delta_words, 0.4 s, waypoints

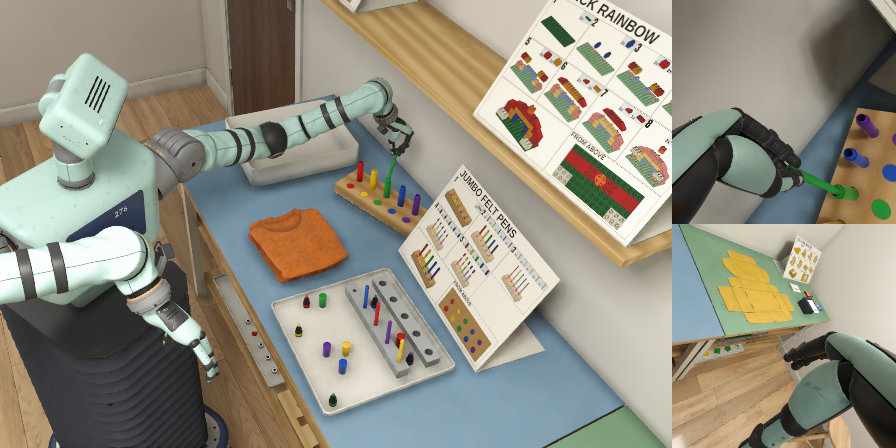R -189 877 640, 0 100 0, 81 0 -58, 81, tips 13 -10 103, 18 89 104, 3 90 105. L 217 1081 1487, -10 100 -2, -93 -10 -35, 1, tips 12 -31 105, 18 -44 105, 4 -44 103. Base. Camera 2064, 3 67 74, 100 -5 0

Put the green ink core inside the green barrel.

R right 0 L left 7 down 46 close 1t501491497i500504498m501504498
